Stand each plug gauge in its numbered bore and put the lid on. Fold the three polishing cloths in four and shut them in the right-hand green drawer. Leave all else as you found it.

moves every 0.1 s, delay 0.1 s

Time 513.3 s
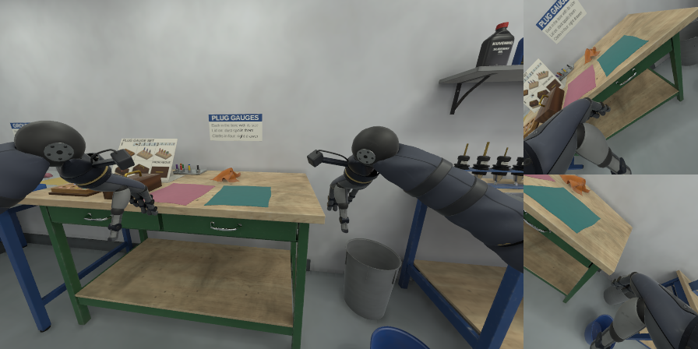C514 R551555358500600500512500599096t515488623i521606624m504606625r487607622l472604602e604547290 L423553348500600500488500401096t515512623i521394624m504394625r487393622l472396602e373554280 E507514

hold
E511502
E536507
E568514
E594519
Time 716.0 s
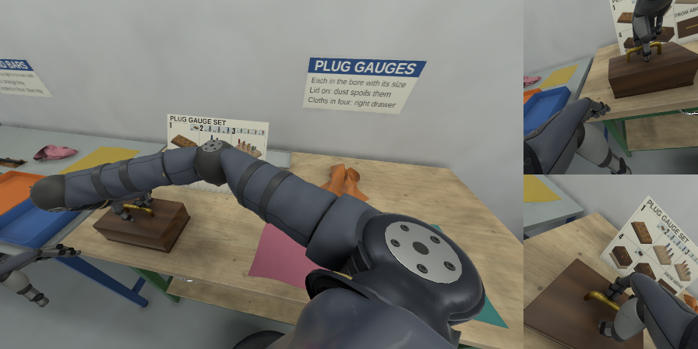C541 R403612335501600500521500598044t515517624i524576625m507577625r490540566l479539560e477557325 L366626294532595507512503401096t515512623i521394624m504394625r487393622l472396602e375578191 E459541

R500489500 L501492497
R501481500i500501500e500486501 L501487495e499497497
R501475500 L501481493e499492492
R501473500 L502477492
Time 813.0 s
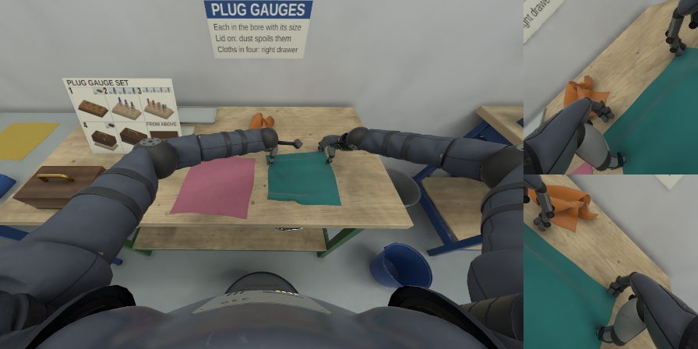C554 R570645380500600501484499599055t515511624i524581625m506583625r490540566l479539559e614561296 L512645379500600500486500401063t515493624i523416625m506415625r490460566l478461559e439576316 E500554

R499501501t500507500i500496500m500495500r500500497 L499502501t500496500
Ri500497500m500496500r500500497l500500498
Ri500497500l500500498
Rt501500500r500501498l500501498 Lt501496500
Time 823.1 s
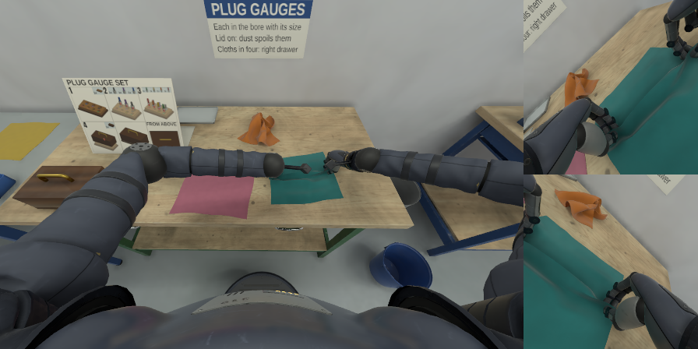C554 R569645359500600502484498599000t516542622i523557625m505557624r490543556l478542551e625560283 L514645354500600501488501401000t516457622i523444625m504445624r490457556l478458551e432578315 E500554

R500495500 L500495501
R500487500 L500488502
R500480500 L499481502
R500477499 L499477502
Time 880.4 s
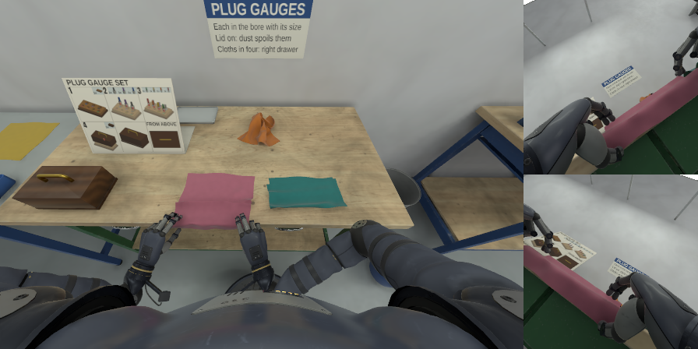C554 R483649303470549582483413546046t515516624i524578625m507578625r490541566l478539559e570618283 L427649304526550583486586452047t515484624i523423625m506422626r490460566l479461559e368580254 E500554

hold
hold
hold
hold
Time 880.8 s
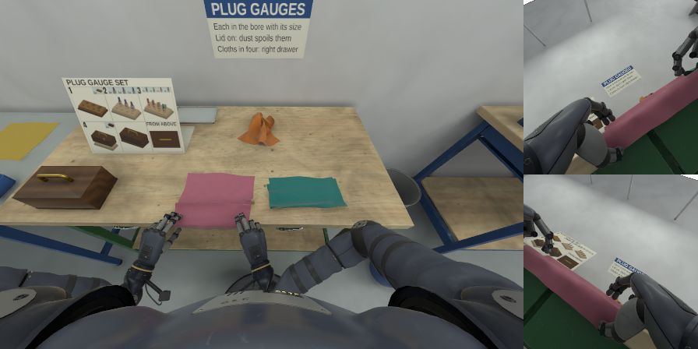C554 R483649303470549582483413546046t515516624i524578625m507578625r490541566l478539559e571618283 L427649304526550583485586452047t515484624i523423625m506422626r490460566l479461559e368580254 E500554

hold
hold
hold
hold
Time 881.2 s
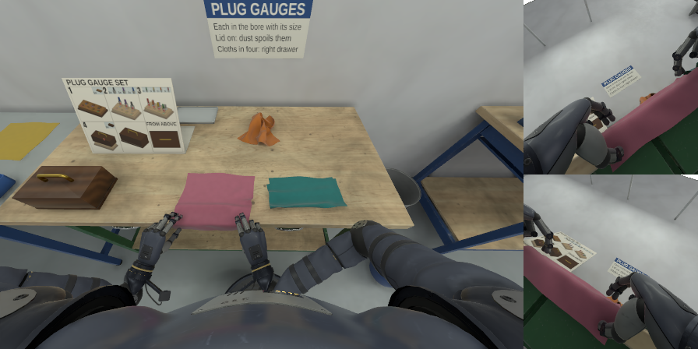C554 R483649303470549582483413546046t515516624i524578625m507578625r490541566l478539559e571618283 L427649304526550583485586452047t515484624i523423625m506422626r490460566l479461559e368580254 E500554

hold
L500500500501500500500
hold
hold
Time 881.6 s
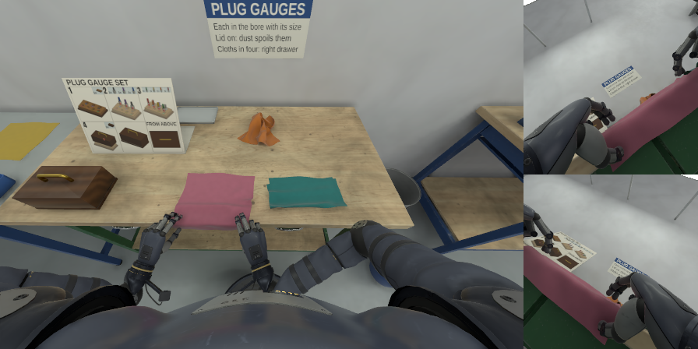C554 R483649303470549582483413546046t515516624i524578625m507578625r490541566l478539559e571618283 L427649304526550583485587453047t515484624i523423625m506422626r490460566l479461559e368580254 E500554

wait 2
R500500499499500500500t500497500i500502500m500502500 L500500499499500500500t500502500i500498500m500498500
R500501498498500499500t500496500i500504500m500504500e505503494 L500500498498500501500t500504500i500496500m500496500
R500502497497500499500t500495500i500505500m500505500e507504490 L500501497497500501500t500505500i500495500m500495500
R500502496497500499500e506504491 L500501495497500501500m500497500
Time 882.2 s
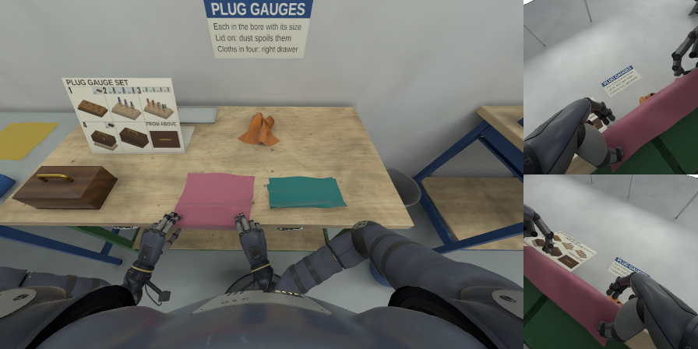C554 R483649303470551581482414547050t514514624i524579625m507580625r490541566l478539559e571618282 L427649304525551582485586451050t514486624i523421625m506420626r490460566l479461559e368579254 E500554

R500501495497500499500t501494500i500505500m500505500e504503495 L500501495497500501500t501505500i500495500m500495500
R500501496497500499500t501496500i500503500m500503500 L501502495497500501500i500497500m500497500
R500501496497500499500t500493500i500506500m500506500 L501502496497500501500t500507500i500494500m500494500
R500501496497500499500t500497500i500503500m500503500 L500501496497500501500t500503500i500497500m500497500
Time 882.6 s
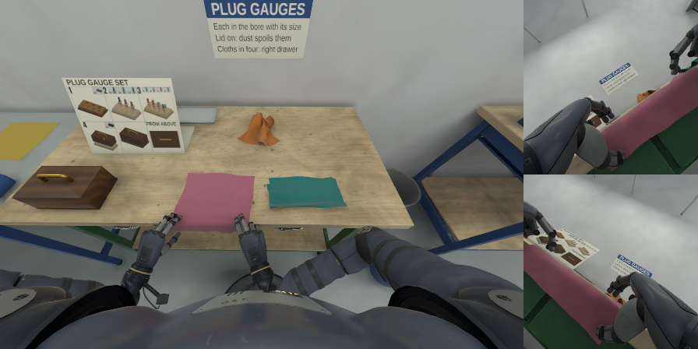C554 R483650301471555578481416551061t515509624i524585625m507585625r490541566l478539559e573620279 L427649302524555580484584448061t515491624i523415625m506415626r490460566l479461559e367578253 E500554

R500501496497500499500t500493500i500507500m499507500 L500501496497500501500t500507500i500493500m500493500
R500502496497500499500t500497500i500503500m499503500 L500501495497500501500t500503500i500497500m500497500
R500502496498500499500t500494500i500506500m500506500 L500502496497500501500t500506500i500494500m500494500
R500501497498500499500m500504500 L500501497497500500500
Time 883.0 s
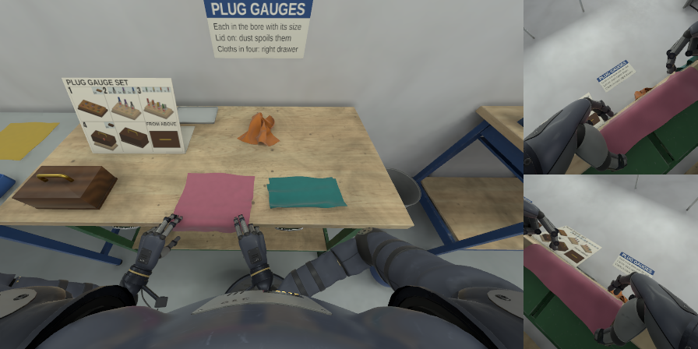C554 R483651299472559576480419555074t515503624i524591626m506591625r490541566l478539559e573620279 L427650300524559577483581444073t515497624i523409625m506409626r490460566l479461559e366577252 E500554

hold
hold
L500500500
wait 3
R500502500 L500502500
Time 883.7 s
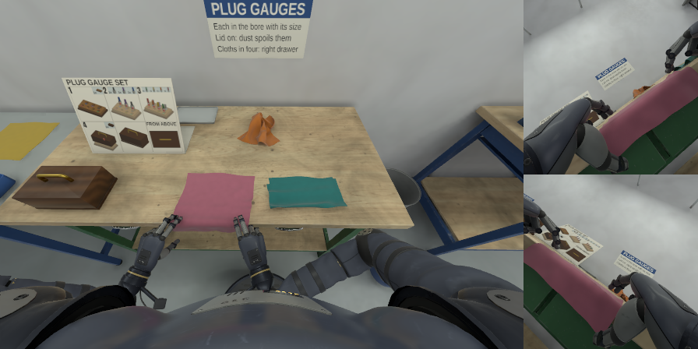C554 R483651299472560575479420557081t515499624i524595626m506595625r490541566l478539559e573620278 L427651299524561576483579442080t515501624i523406625m506405626r490460566l479461559e366576251 E500554

R500503500 L500504500
R500504500 L500504500
R500505500 L501504500
R500506500 L501505500
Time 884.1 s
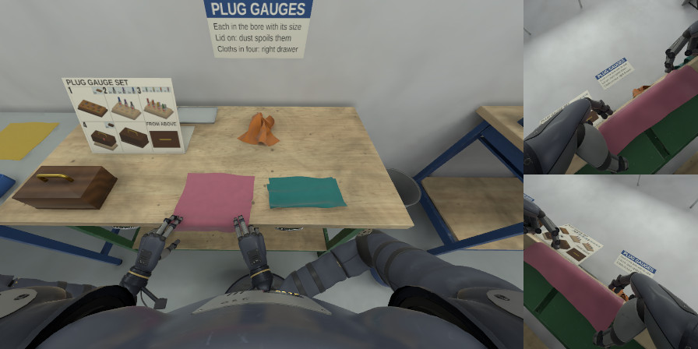C554 R483652299472560575479420557081t515499624i524595626m506595625r490541566l478539559e573620278 L427652299524561576483579442080t515501624i523406625m506405626r490460566l479461559e367577252 E500554

R500505500 L500505500
R500504500 L500505500
R500504500 L500504500
hold
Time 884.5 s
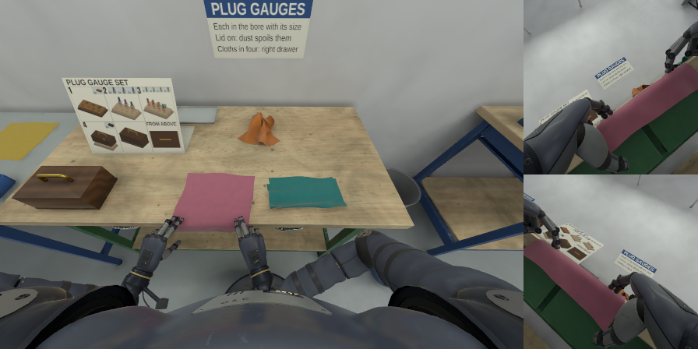C554 R483654299472560575479420556081t515499624i524595626m506595625r490541566l478539559e573621277 L427654299524561576483579442081t515501624i523406625m506405626r490460566l479461559e367579252 E500554

hold
hold
Ri500499500m500499500
hold
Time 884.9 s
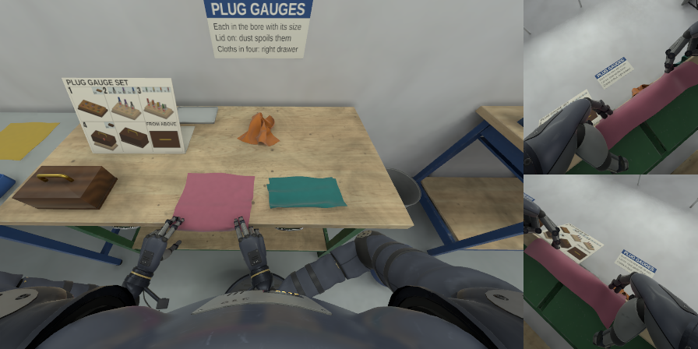C554 R483655299472560575479420556082t515499624i524596625m506596625r490541566l478539559e573621277 L427655299524561576483580442081t515501624i524406625m506405626r490460566l479461559e367579253 E500554

Lm500500499
hold
hold
R500501501i500498500 L500500501
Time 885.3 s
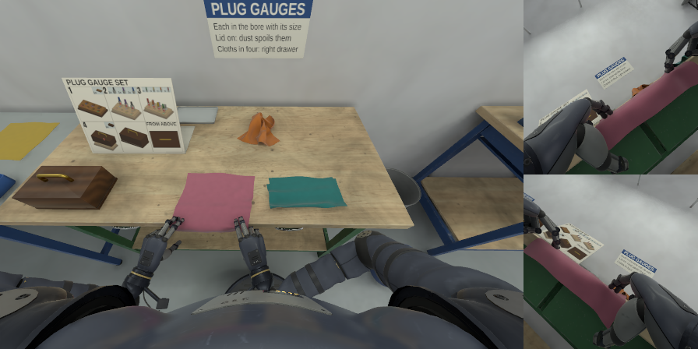C554 R483655299472560575479420556082t515499624i524596625m506596625r490541566l478539559e573621277 L427655299524561576483579442081t515501624i524405625m506405625r490460566l479461559e367579252 E500554

R500500503 L500500503m500500501
R500500506m500498500 L500500506
R500501508 L500500507
R501501509 L500500508
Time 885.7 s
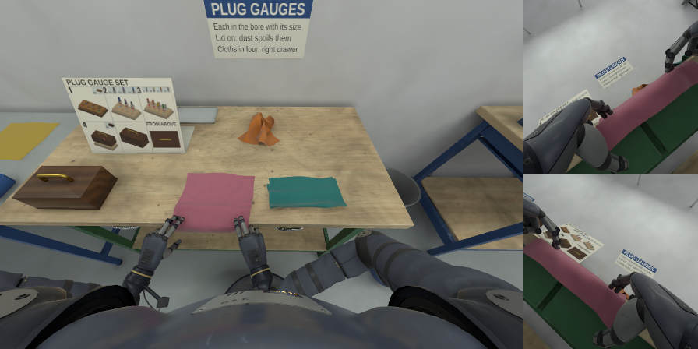C554 R483655300472560575479420556081t515499624i524595625m506595625r490541566l478539559e573621278 L427655300524561576483579442081t515501624i524405625m506405625r490460566l479461559e367579253 E500554

R501500509 L500500508
R500500509e500496506 L500500507
R500501509e499496506 L500500507
R500501508i500499501 L500500507
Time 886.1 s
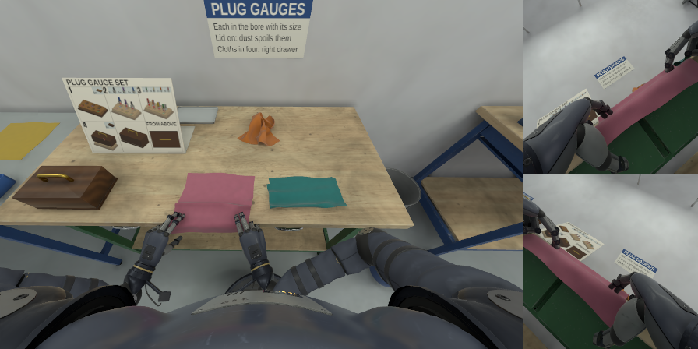C554 R483655303472560575479420556081t515499624i524595625m506595625r490541566l478539559e573620279 L427655303524561576483579442081t515501624i524405625m506405626r490460566l479461559e368579254 E500554

R500501508 L500500507
R500501510r500500501 L500500507
R500501511 L500501507
R501502511m500501500r500500503 L500501506
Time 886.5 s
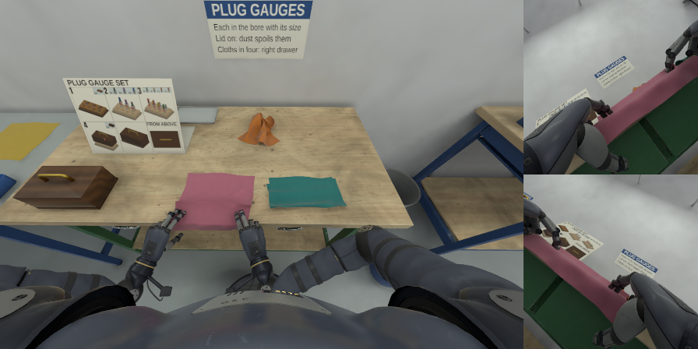C554 R482655306473560575479420556080t515499624i524594626m506594625r490540564l478539559e573619281 L427655307524561576483580442081t515501624i524405625m506405626r490460566l479461559e368579255 E500554

Ri500501499
Lr500499501
Rr500500504 Lr500499502
Rr500500505
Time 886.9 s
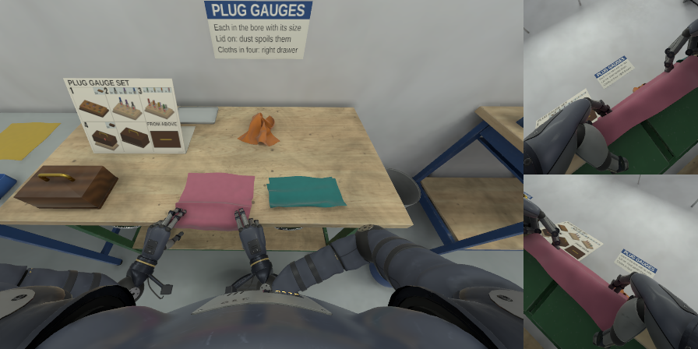C554 R482654307473560576479420556081t515499624i524594625m506595625r490540563l478539559e573619281 L427655307523560576483580442081t515501624i524405625m506405626r490460565l479461559e368579256 E500554

hold
hold
Rr499501505
hold
